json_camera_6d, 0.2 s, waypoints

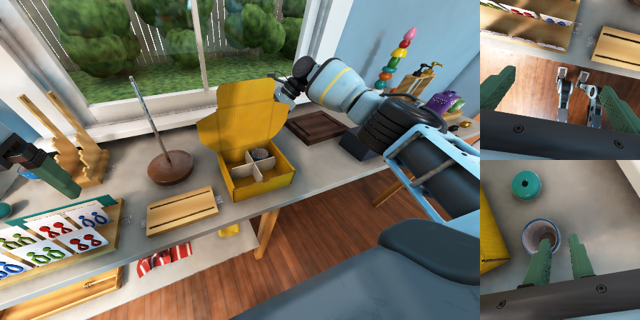R 100 -157 633, -56 62 55, -10 -71 70, 24. L -316 61 232, 0 70 72, 94 -25 24, 110. Base. Head -20 46. Camera 423, 0 -70 -72
{"right": {"position": [0.100, -0.157, 0.633], "rotation": [-0.823, -0.339, -0.456, -0.096, -0.708, 0.700], "gripper": 0.024}, "left": {"position": [-0.316, 0.061, 0.232], "rotation": [-0.345, -0.673, 0.655, 0.939, -0.247, 0.240], "gripper": 0.110}, "base": [0.000, 0.000, 0.000], "head": [-0.351, 0.798]}

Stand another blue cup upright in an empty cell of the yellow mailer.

{"right": {"position": [0.078, -0.129, 0.653], "rotation": [-0.821, -0.326, -0.468, -0.118, -0.706, 0.698], "gripper": 0.024}, "left": {"position": [-0.316, 0.060, 0.232], "rotation": [-0.345, -0.673, 0.655, 0.939, -0.247, 0.240], "gripper": 0.110}, "base": [0.000, 0.000, 0.000], "head": [-0.349, 0.799]}
